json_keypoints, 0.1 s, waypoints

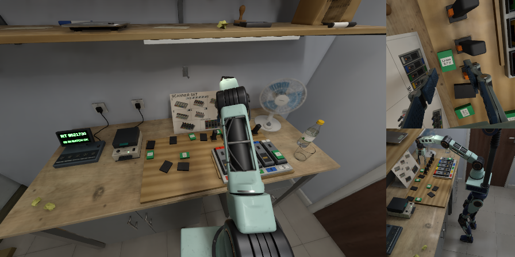R 689 -97 137, -1 -1 -100, -99 -13 1, 56. Base. Camera 4 131 703, 74 -4 -67, -5 -100 0
{"arm": {"points": [689.6, -95.6, 257.2, 726.2, -91.6, 136.9, 651.0, -101.7, 137.6]}, "base": [0.0, 0.0, 0.000]}

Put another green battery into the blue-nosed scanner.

{"arm": {"points": [698.3, -82.3, 193.3, 736.1, -78.5, 73.3, 661.1, -89.4, 73.3]}, "base": [0.1, 0.3, 0.000]}
